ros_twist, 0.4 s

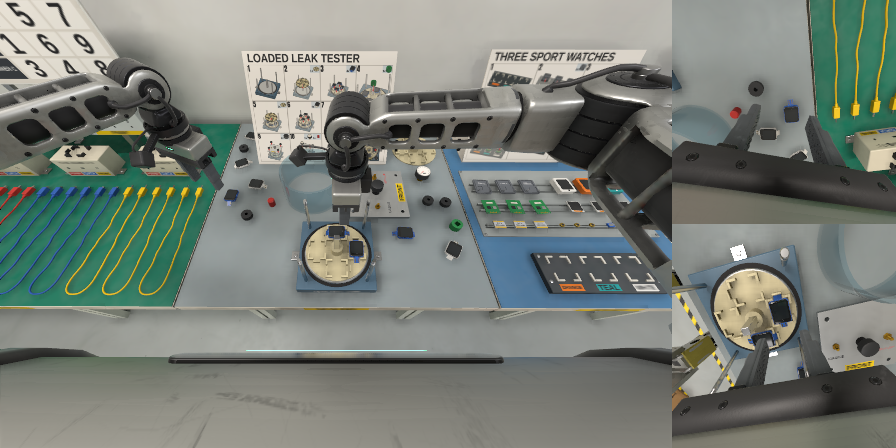R 392 -17 133, 1 0 -100, 100 -1 1, 40. L 475 304 140, -1 0 -100, 40 92 0, 58. Base. Head 0 58. Camera 109 1 529, 53 0 -85, 0 -100 0

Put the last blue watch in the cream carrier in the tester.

right_twist: {linear: {x: 0.027, y: -0.250, z: 0.000}, angular: {x: -0.01, y: 0.01, z: -0.04}}
right_gripper: {position: 0.058}
left_twist: {linear: {x: 0.141, y: 0.028, z: -0.171}, angular: {x: -0.02, y: 0.01, z: 0.71}}
left_gripper: {position: 0.058}
cmd_vel: {linear: {x: 0.000, y: 0.000}, angular: {z: 0.000}}
head: {pan: 0.00, tilt: 0.00}
